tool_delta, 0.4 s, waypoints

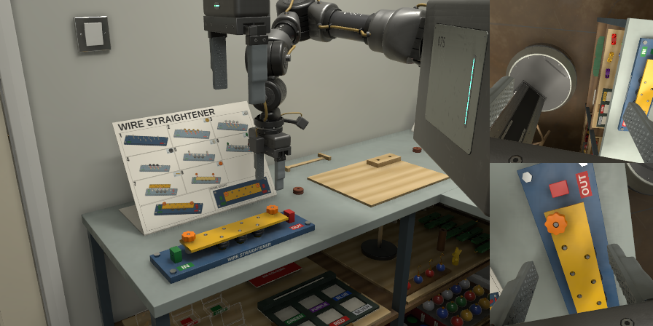R 48 408 1028, 0 100 0, 53 0 -85, 71. L -14 112 630, 0 100 0, -43 0 90, 110. Base. Camera 554, -1 33 94, 100 3 0

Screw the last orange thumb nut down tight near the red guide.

R470523464500500469539 L500500500 B500500500
